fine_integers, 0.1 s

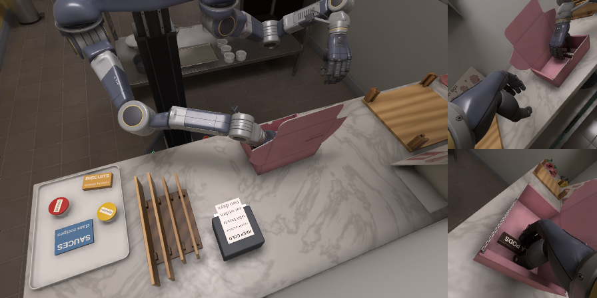R 460 265 839, 0 2 -100, -5 100 2, 35, tips 15 22 125, 21 72 126, 4 72 126, -13 72 122, -27 74 109. L 329 541 1007, 16 -6 -99, -93 34 -17, 42, tips 15 -18 124, 21 -75 126, 4 -76 125, -13 -76 122, -27 -78 109. Base. Camera 858 -52 1567, -52 20 -83, 33 94 3
46030,26490,83902,-730,31398,369,3532,1468,2159,12504,2077,7195,12561,353,7188,12571,-1280,7229,12184,-2711,7411,10944,32858,54061,100712,-17390,24891,-2134,4191,1509,-1826,12429,2111,-7476,12552,411,-7559,12507,-1269,-7574,12168,-2732,-7791,10895,0,0,0

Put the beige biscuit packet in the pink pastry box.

45999,26485,84407,-730,31399,364,3523,1458,2101,12503,2074,7202,12559,356,7196,12567,-1276,7262,12177,-2748,7395,10936,32854,54070,100708,-17388,24890,-2129,4191,1526,-1894,12383,2111,-7541,12483,414,-7486,12593,-1273,-7633,12162,-2737,-7774,10896,-12,21,1
